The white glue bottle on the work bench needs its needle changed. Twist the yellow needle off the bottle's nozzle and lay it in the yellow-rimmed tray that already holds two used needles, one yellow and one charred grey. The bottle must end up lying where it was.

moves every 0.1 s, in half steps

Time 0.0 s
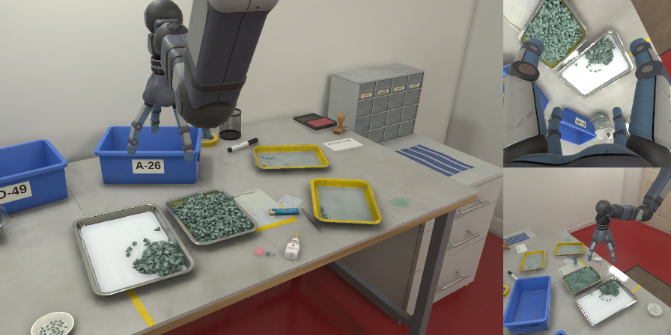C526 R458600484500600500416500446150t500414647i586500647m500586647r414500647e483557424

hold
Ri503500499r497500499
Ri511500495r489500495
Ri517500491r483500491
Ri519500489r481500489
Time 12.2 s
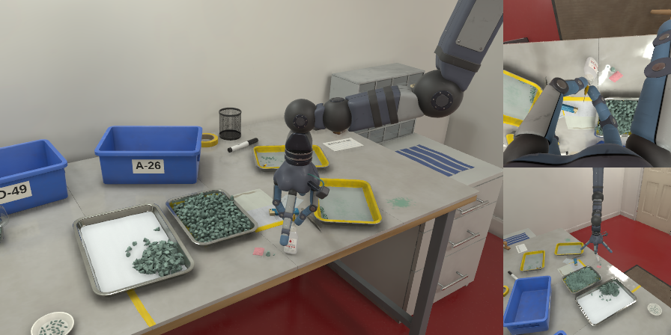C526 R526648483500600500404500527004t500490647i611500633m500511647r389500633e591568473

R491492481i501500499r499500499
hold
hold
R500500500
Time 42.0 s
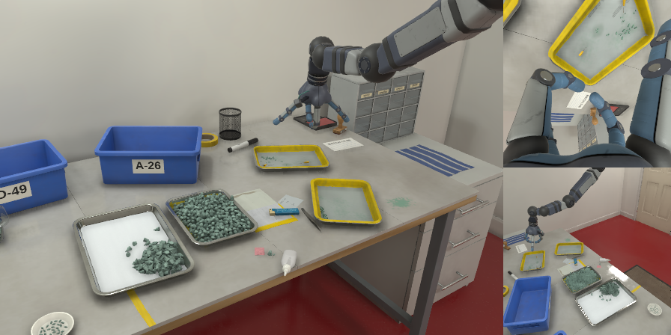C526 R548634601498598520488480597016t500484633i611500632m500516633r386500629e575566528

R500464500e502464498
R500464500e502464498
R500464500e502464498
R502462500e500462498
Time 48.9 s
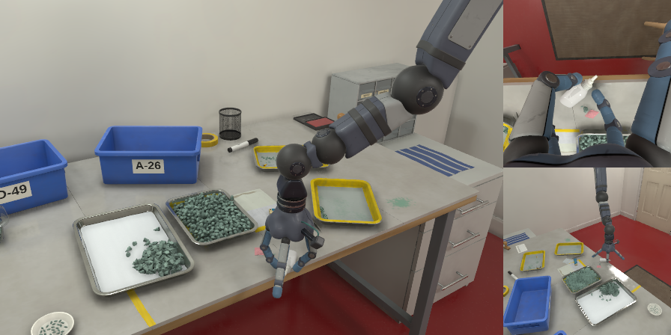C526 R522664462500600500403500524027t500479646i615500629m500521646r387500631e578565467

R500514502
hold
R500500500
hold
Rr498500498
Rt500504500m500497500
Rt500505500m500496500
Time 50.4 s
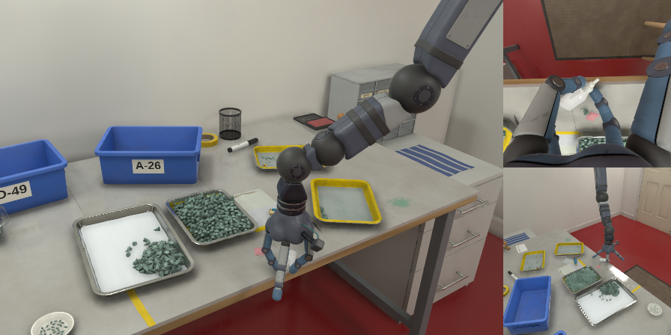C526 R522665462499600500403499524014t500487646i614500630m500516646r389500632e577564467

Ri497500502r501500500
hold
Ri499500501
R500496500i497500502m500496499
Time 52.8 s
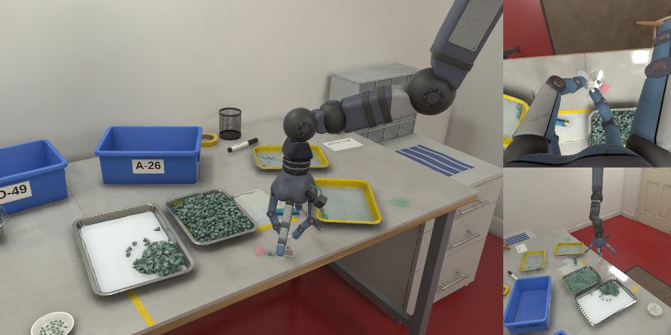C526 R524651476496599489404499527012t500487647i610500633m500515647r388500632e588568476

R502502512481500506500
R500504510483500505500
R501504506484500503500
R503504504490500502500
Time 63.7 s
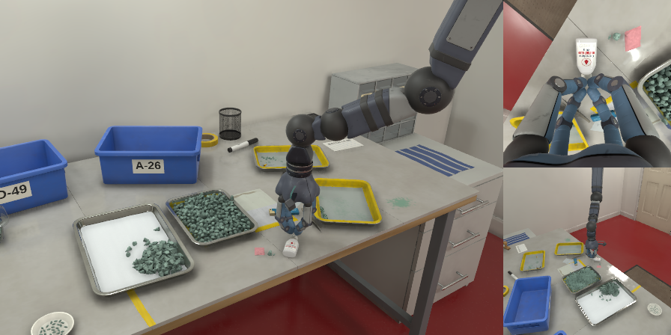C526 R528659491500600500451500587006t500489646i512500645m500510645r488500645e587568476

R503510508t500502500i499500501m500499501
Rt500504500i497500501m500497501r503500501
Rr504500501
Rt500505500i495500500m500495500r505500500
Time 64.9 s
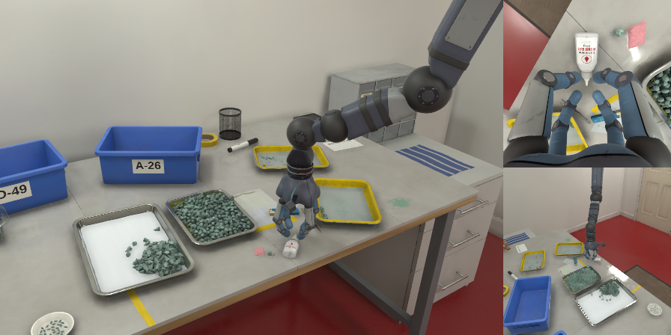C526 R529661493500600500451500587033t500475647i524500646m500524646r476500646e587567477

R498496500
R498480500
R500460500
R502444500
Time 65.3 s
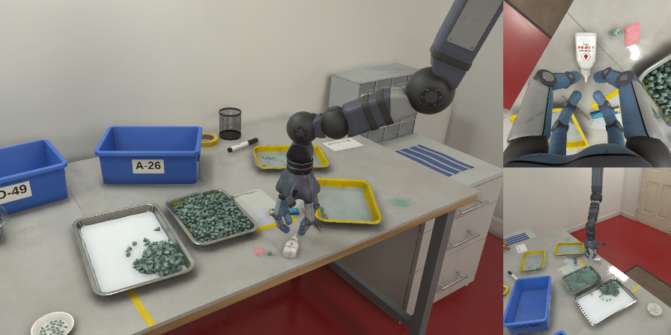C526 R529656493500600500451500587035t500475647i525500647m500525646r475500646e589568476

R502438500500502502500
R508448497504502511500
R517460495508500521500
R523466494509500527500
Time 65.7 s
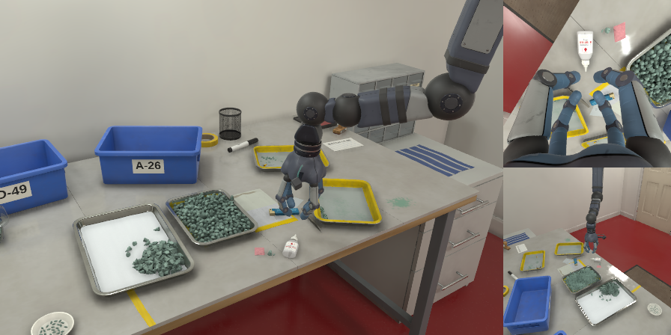C526 R530645492492600503452493587035t500475647i525500647m500525646r475500646e599570473

R519466494507500527500
R519468494507500527500
R519468494507500527500
R521466494509500527500
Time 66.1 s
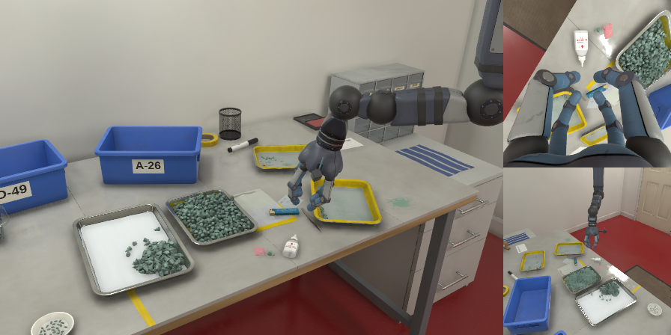C526 R534638491472596508454479587035t500475647i525500647m500525646r475500646e616571468

R517468495509500525500
R509482496505500515500
R502494500501500506500
hold
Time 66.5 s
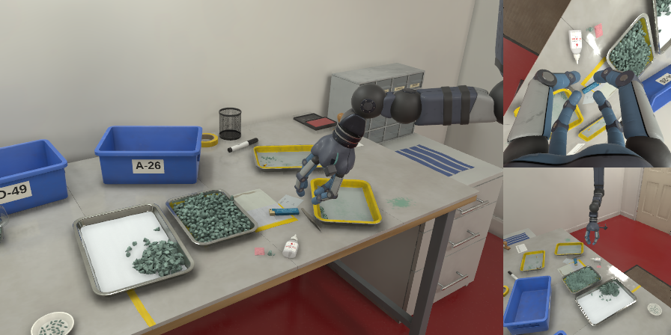C526 R536633490461591511457471586035t500475647i525500647m500525646r475500646e625569466

hold
hold
hold
hold
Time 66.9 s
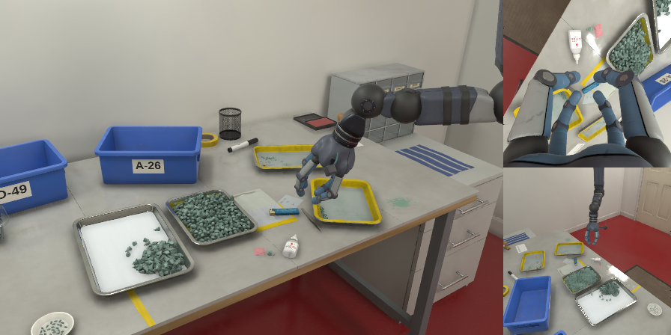C526 R536633491461591511457471586035t500475647i525500647m500525646r475500646e625569466

hold
hold
hold
hold
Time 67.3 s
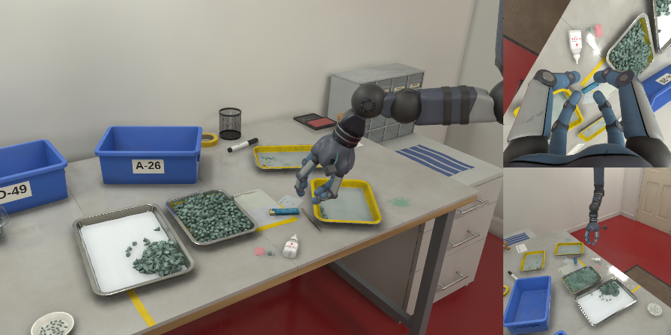C526 R536633491461591511457471586035t500475647i525500647m500525646r475500646e625569466

done
